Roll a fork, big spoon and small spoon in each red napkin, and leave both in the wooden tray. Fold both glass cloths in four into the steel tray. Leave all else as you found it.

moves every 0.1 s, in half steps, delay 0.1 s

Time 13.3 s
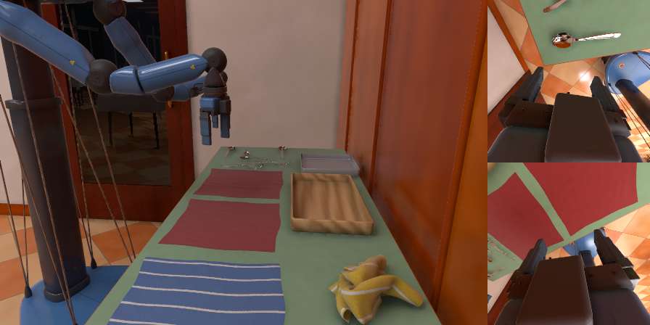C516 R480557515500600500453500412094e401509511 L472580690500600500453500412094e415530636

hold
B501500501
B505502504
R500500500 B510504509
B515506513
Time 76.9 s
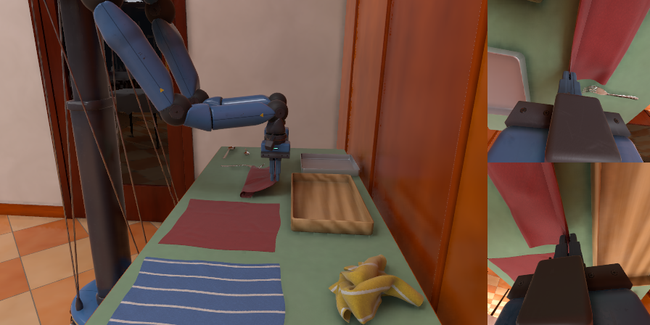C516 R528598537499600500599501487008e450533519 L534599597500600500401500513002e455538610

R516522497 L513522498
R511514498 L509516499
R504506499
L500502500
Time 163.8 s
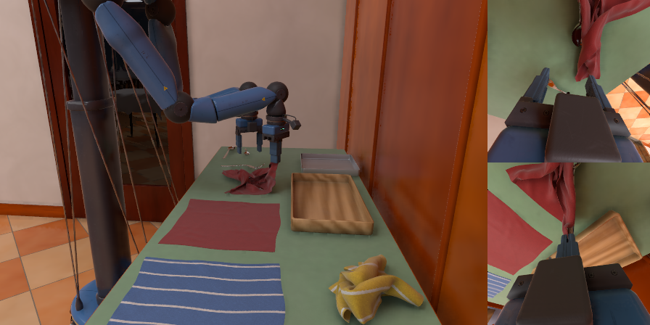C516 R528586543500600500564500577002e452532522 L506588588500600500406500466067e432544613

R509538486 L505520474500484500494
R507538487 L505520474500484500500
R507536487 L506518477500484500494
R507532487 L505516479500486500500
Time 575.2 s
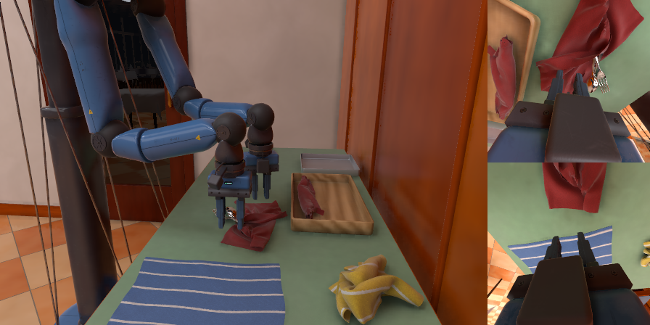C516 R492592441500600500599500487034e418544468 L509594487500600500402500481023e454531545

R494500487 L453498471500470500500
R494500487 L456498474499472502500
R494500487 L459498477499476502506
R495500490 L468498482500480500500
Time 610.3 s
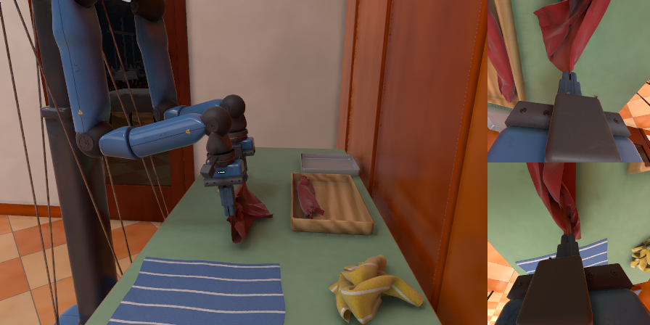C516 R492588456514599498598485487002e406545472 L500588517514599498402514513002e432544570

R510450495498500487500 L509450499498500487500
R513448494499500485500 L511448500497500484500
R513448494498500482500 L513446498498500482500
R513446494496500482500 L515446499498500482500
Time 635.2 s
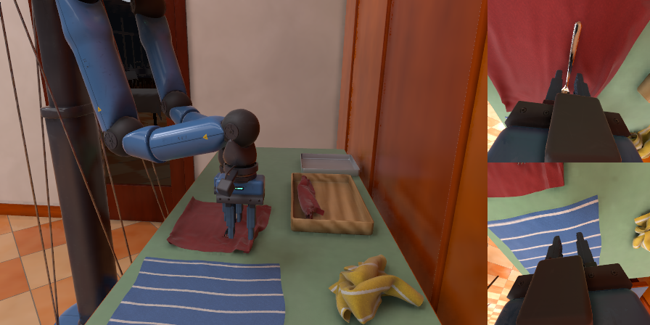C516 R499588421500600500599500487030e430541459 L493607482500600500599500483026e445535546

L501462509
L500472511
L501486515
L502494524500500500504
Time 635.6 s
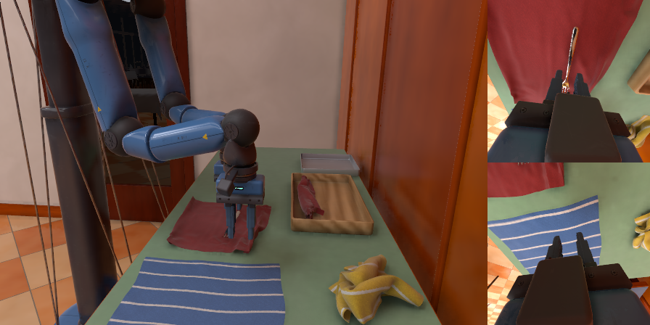C516 R499588421500600500599500487030e430541459 L493598485500600500598500483026e444536549

L504496537
L504498548500498500500
L505500559
L505498570502498501508
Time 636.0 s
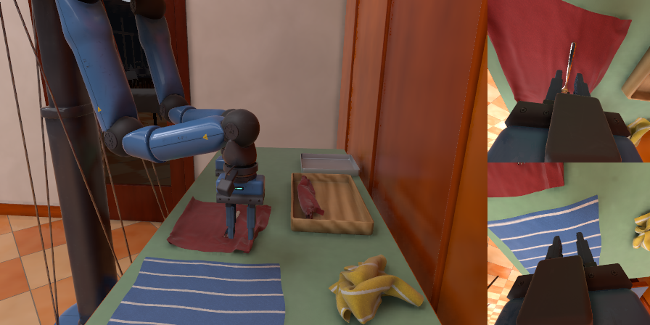C516 R499588421500600500599500487030e430541459 L494598492500600500599500483026e442538554

L506498579
L506500585500498500500
L506500593500496500500
L506498598500496500504
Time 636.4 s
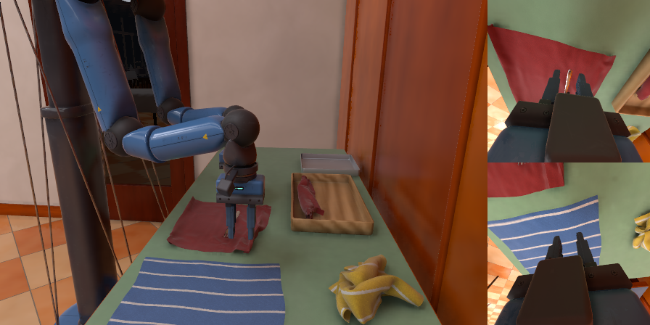C516 R499588421500600500599500487030e430541459 L495597509500600500599500485034e437542564

L507498600
L509500603502498501500
L508500604503496499500
L508500604503496499504
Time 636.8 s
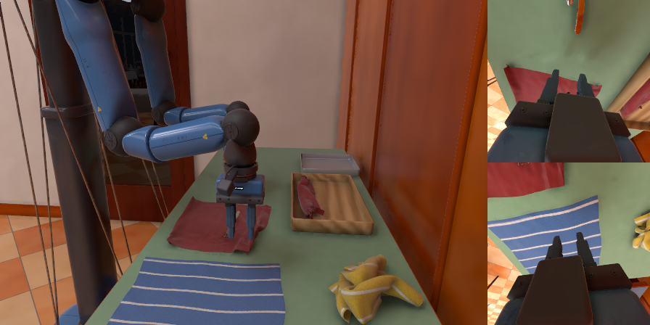C516 R499588421500600500599500487030e430541459 L496597532500600499599500487038e429544574

L508500604502496501500
L509498603
L508500598503498499500
L507500594503496499504
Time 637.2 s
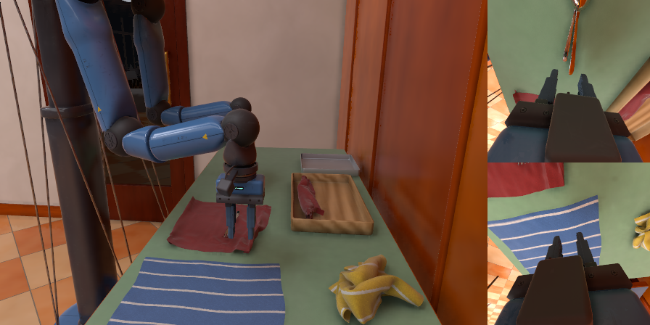C516 R499588421500600500599500487030e430541459 L498597558500600499600500490042e421545579

L508500587
L508500581502498501500
L507500572
L506500561500498500504
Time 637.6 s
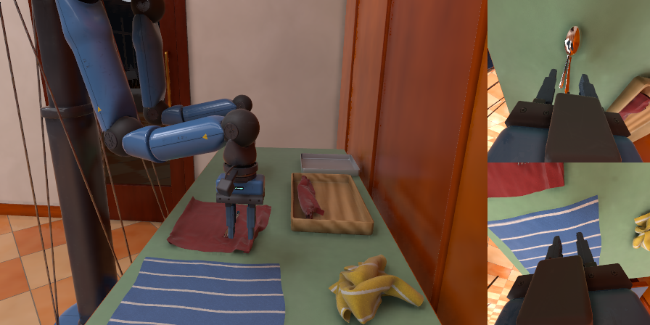C516 R499588421500600500599500487030e430541459 L499597575500600500600500492046e420545579

L506500549
L504498537503498499500
L501498522
hold
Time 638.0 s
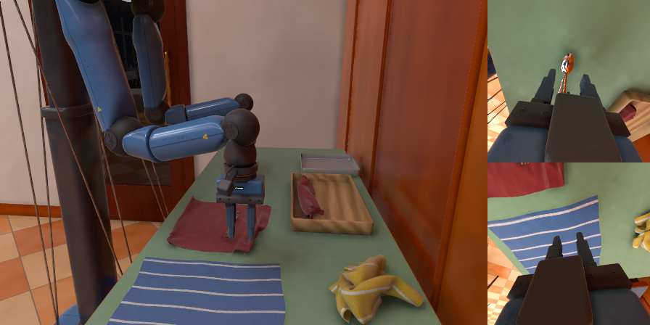C516 R499588421500600500599500487030e430541459 L501597586500600500600500493050e421545579

hold
hold
L498506487500500500496
L495512471500500500494
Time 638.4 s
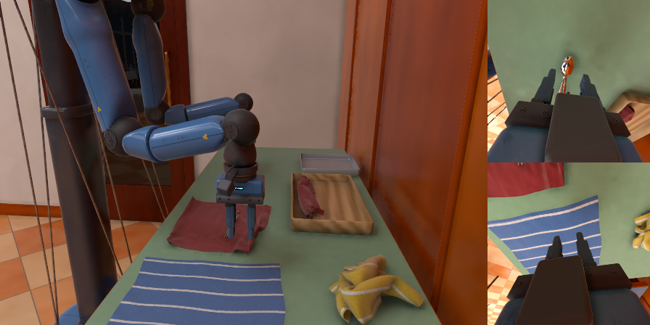C516 R499588421500600500599500487030e430541459 L501597587500600500600500494050e421545579

L495516460500500500494
L493520453
L492522451500502500494
L492522455
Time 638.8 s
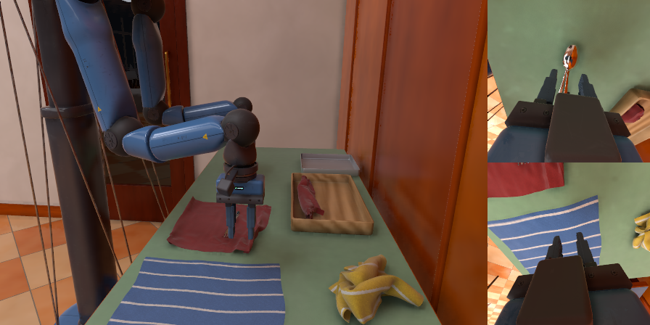C516 R499588421500600500599500487030e430541459 L499600578500600501600500494044e419545579

L495522465498500499494
L498522476498500499496
L498520487
L498518495
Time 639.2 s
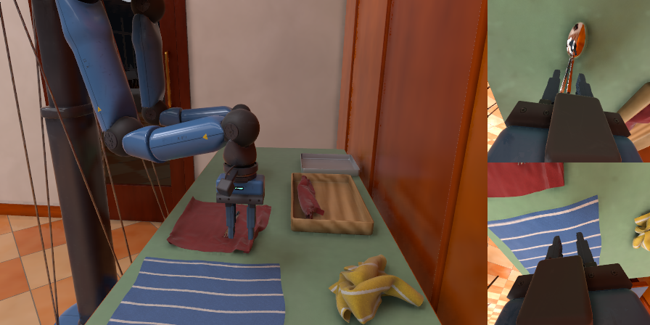C516 R499588421500600500599500487030e430541459 L498606570500600500600500493034e419545579

L499518497
L501518498
L500514500
L500510500
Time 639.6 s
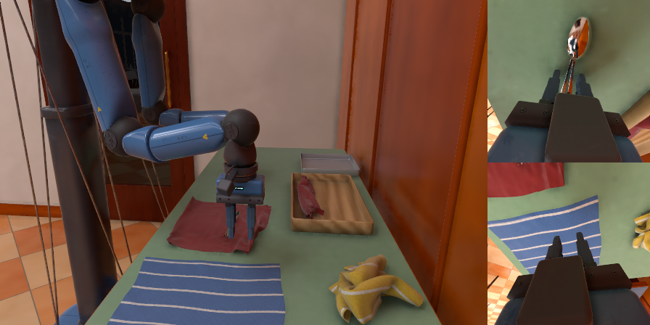C516 R499588421500600500599500487030e430541459 L498610569500600500600500493034e419545579

L500506500
hold
hold
L500500500500500500466
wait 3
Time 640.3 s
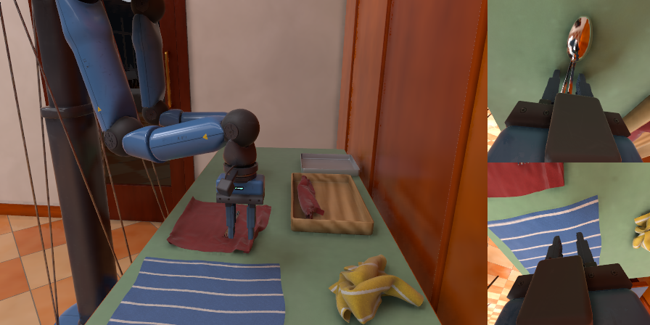C516 R499588421500600500599500487030e430541459 L498611569500600500600500493034e419545579

hold
hold
hold
L498500499
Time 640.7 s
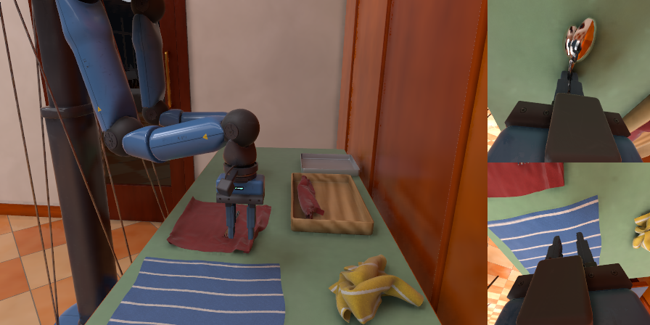C516 R499588421500600500599500487030e430541459 L498611569501600500600499493006e419545579

hold
hold
hold
L494506500
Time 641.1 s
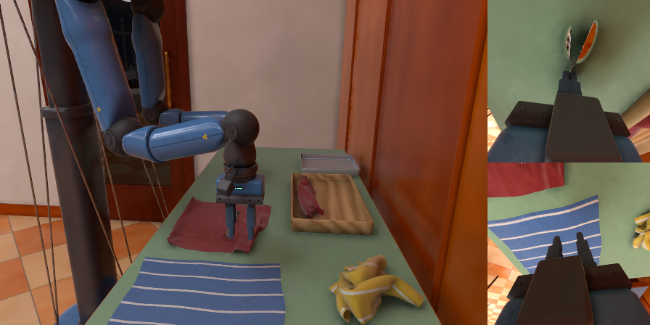C516 R499588421500600500599500487030e430541459 L499610569502600500600498493003e419545579

L494500500
R500498500 L494492500
L497484497
L501480496
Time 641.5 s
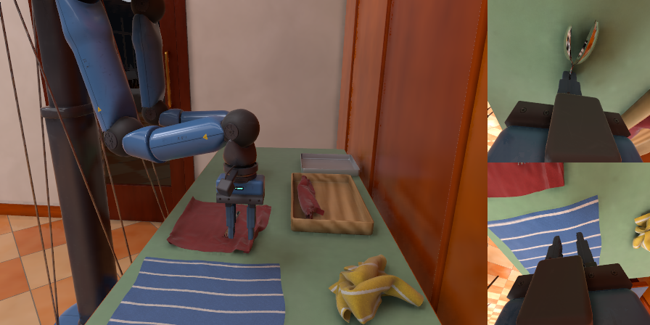C516 R499588421500600500599500487030e430541459 L498609569500600500600500493002e419545579

L501480498
L501482498
L501486498
hold
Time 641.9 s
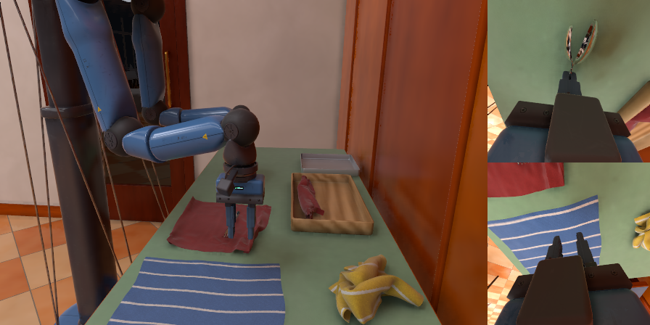C516 R499587421500600500599500487030e430541459 L498605568500600500600500493002e419545579

L500498500
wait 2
L500504500
L500510500
L500512500
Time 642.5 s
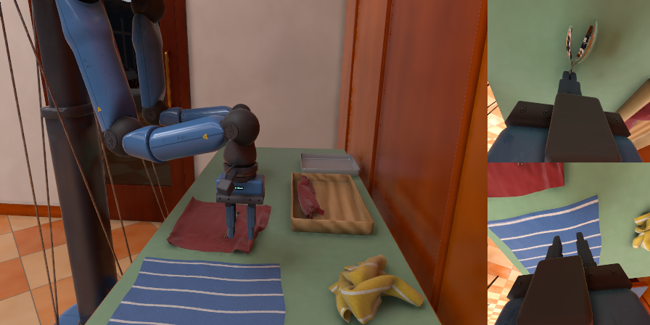C516 R499587421500600500599500487030e430541459 L498605568500600500600500493002e419545579

L500514500
L500512500
L500508500500500500515
hold
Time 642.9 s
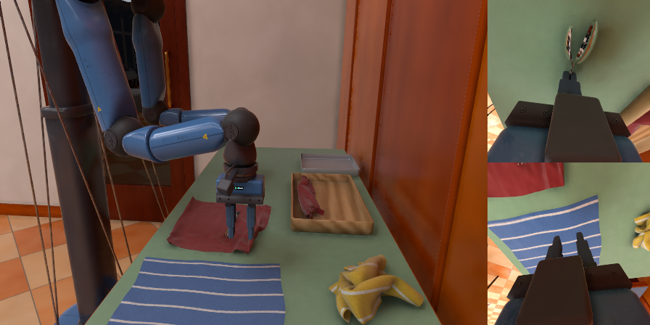C516 R499587421500600500599500487030e430541459 L498608568500600500600500493002e419545579

hold
hold
L500500500500500500517
hold
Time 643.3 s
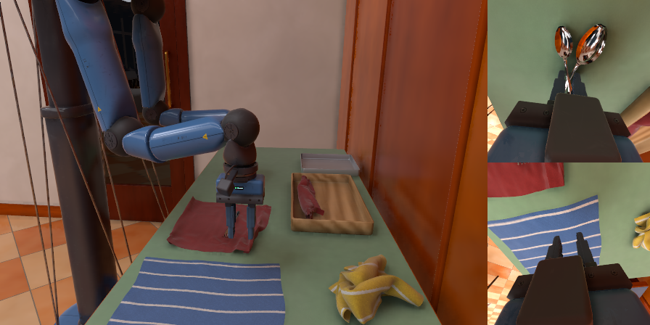C516 R499587421500600500599500487030e430541459 L498608568500600500600500493017e419545579

L499496502
L501490504
L501484509
L501476515
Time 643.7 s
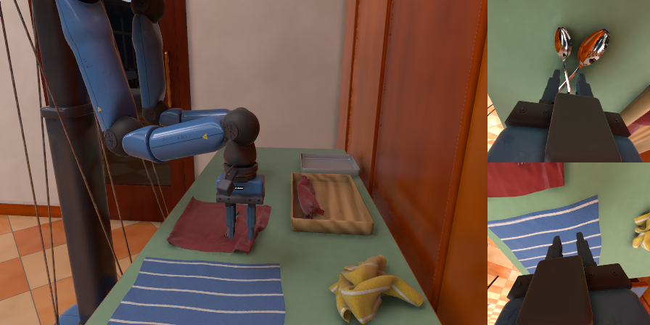C516 R499587421500600500599500487030e430541459 L499607569500600500600500493034e419545579

L502468520
L503464522
L503464522
L502470520
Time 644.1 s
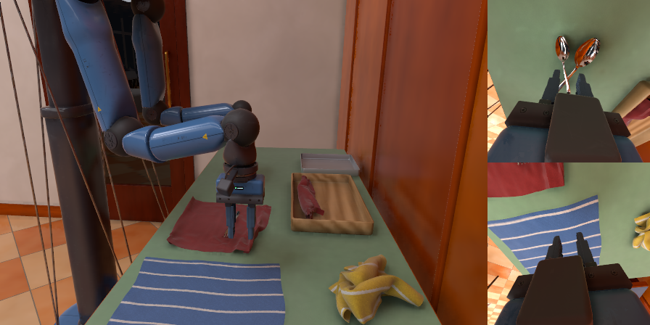C516 R499587421500600500599500487030e430541459 L499601573500600500600500493034e419545579

L501478515
L502488507
hold
hold
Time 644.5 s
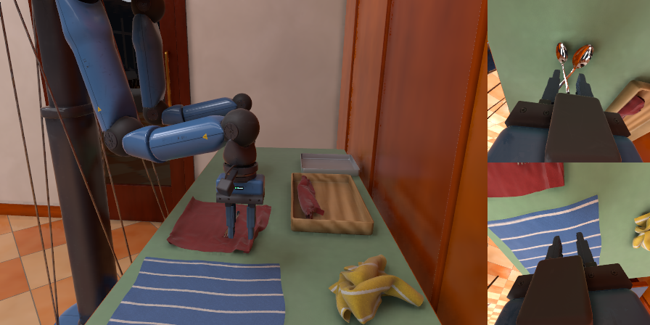C516 R499587421500600500599500487030e430541459 L499596576500600500600500493034e420545579

hold
L496504505500496500500
L494510511500490500500
L491512514500486500500
L488514515500484500500
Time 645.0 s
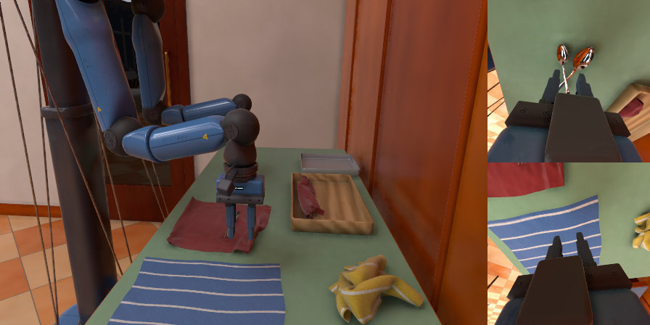C516 R499587421500600500599500487030e430541459 L499597577500600500600500496034e419545579

L487518519500482500500
L489520519500480500500
L490518518500482500500
L490518516500486500500
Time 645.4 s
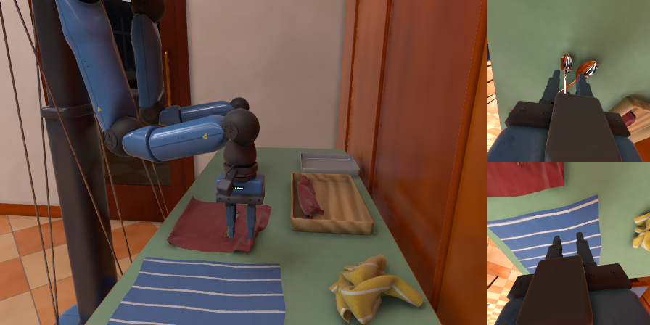C516 R499587421500600500599500487030e430541459 L496601581500600500599500512034e416545579

L492520510500490500500
L495520507500492500500
L496518505
L499518502
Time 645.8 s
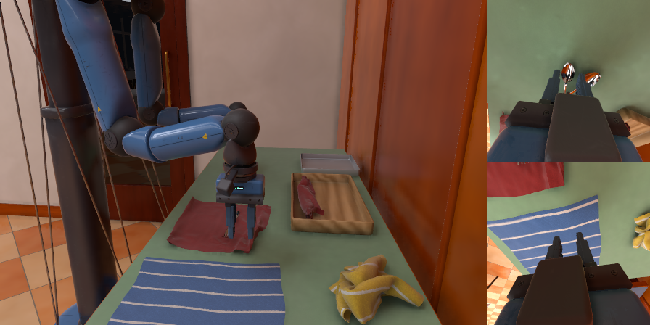C516 R499587421500600500599500487030e430541459 L495606584500600499598500520034e415545579

L500520500
L500518500
L500516500
L500512500
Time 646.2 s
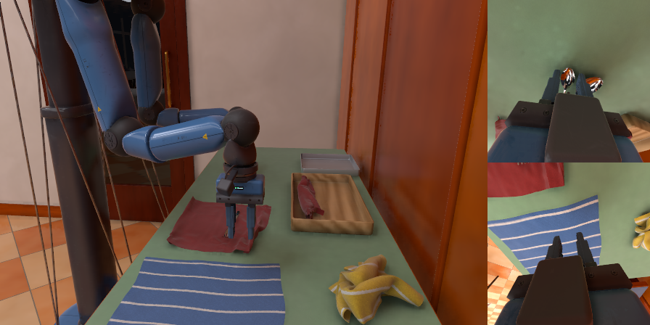C516 R499587421500600500599500487030e430541459 L495610584500600500598500519034e415545579

hold
hold
hold
L498500499500500500466
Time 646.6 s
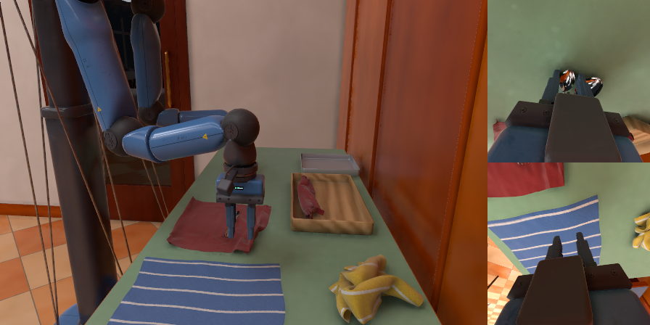C516 R499587421500600500599500487030e430541459 L495611584500600500598500519034e415545579

hold
hold
L500500500
hold
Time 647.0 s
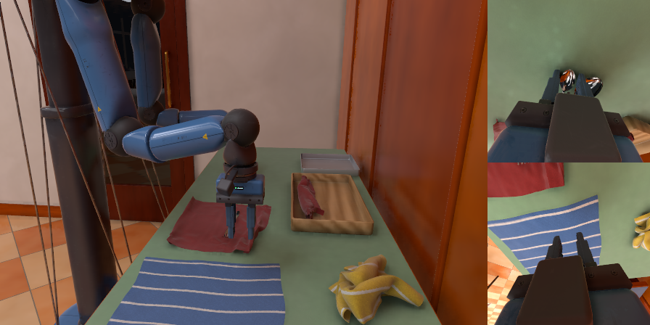C516 R499587421500600500599500487030e430541459 L495611584500600500598500519034e415545579

hold
hold
hold
L501492498500502500500
L499482497500504500500
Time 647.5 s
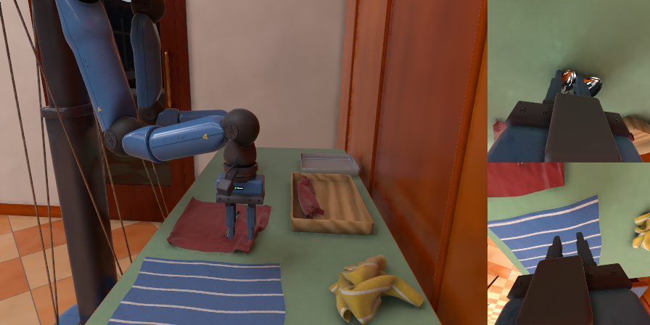C516 R499587421500600500599500487030e430541459 L495611584500600500598500519026e415545579

L499474497500506500500
L499470497500506500500
L501470496500506500500
L501470496500506500500
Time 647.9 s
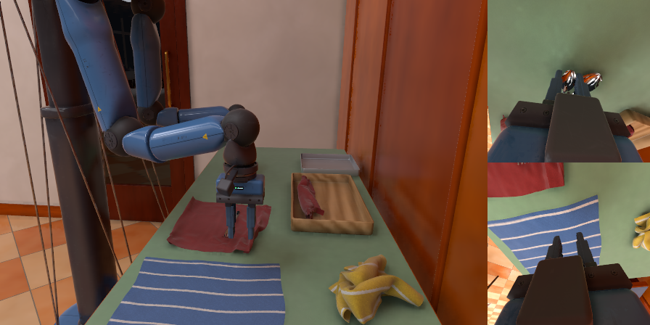C516 R499587421500600500599500487030e430541459 L494606583500600500599500516026e415545579

L501474498500506500500
L498482499
L498490499500502500500
hold
